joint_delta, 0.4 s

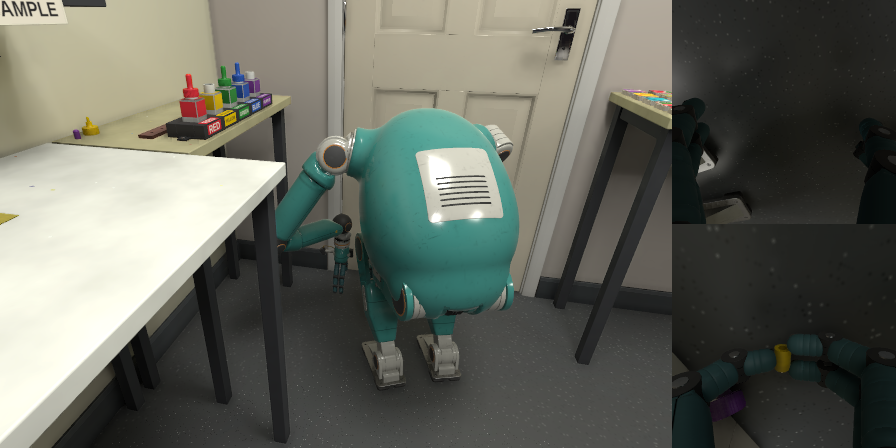R joints 78 13 -67 51 -146 60 108, 450 7 20, 0 0 -100, -72 69 0, 8, tips 0 -14 129, 12 10 130, -12 11 130. L joints 35 45 -38 123 -160 86 37, 311 186 163, 0 -1 -100, 93 -36 1, 126, tips 0 75 145, 12 -74 147, -12 -74 147. Torso joints 26. Base. Camera -936 419 1056, 87 -15 -46, -16 -99 1

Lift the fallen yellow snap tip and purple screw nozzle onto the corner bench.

R499506501516500510504492t500502499i500498500m500498500 B500500500
